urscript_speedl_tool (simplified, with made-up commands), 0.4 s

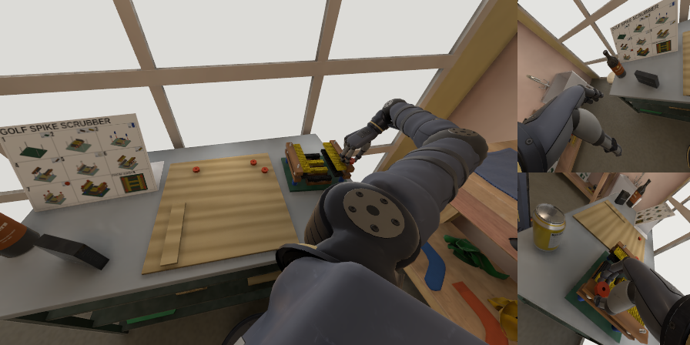R 376 466 546, 0 100 0, -96 0 -27, 25, tips 15 27 124, 24 66 125, 7 67 125, -10 43 56, -22 42 51. L -463 142 -108, 0 100 0, 79 0 -61, 96, tips 15 12 123, 21 -106 124, 4 -106 125, -13 -107 122, -28 -104 102. Base. Head -52 44. Camera 604, 0 70 71, 100 0 0

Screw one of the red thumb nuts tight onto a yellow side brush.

right: speedl(in_tool([0.001, 0.001, 0.015, 0.00, 0.00, 0.27]), a=5)
right: rq_move(228)
right: set_thumb([0.000, 0.000, 0.000])
right: set_index([0.000, 0.000, 0.000])
right: set_middle([0.000, 0.000, 0.000])
right: set_ring([0.000, 0.000, 0.000])
right: set_little([0.000, 0.000, 0.000])
left: speedl(in_tool([0.000, 0.000, 0.000, 0.00, 0.00, 0.00]), a=5)
left: rq_move(0)
left: set_thumb([0.000, 0.000, 0.000])
left: set_index([0.000, 0.000, 0.000])
left: set_middle([0.000, 0.000, 0.000])
left: set_ring([0.000, 0.000, 0.000])
left: set_little([0.000, 0.000, 0.000])
set_base([0.000, 0.000, 0.000])
set_head([0.00, 0.00])
